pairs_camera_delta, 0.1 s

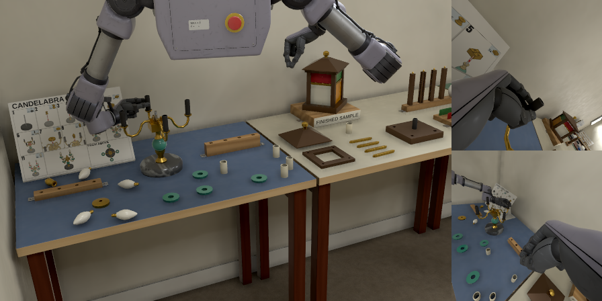R 227 -303 1807, -20 96 18, -77 -27 59, 0, tips 15 41 124, 21 51 125, 5 49 125, -12 41 60, -27 39 55. L -306 -180 1974, 95 -16 28, 32 37 -87, 13, tips 16 -30 125, 21 -59 126, 5 -59 125, -12 -43 56, -28 -40 51. Base. Camera 831, -5 -92 -40

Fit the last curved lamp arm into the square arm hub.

R: thumb thumb_x=+0 thumb_y=+3 thumb_z=-1 index index_x=+0 index_y=-2 index_z=-1 middle middle_x=+0 middle_y=+0 middle_z=-1 ring ring_x=+0 ring_y=+0 ring_z=+0 little little_x=+0 little_y=+0 little_z=+0 | L: position x=+0 y=+0 z=+0 grip=+2 thumb thumb_x=+0 thumb_y=+1 thumb_z=+0 index index_x=+0 index_y=-2 index_z=+0 middle middle_x=+0 middle_y=-1 middle_z=+0 ring ring_x=+0 ring_y=+0 ring_z=+0 little little_x=+0 little_y=+0 little_z=+0 | base forward=+0 left=+0 turn_left=+0.0
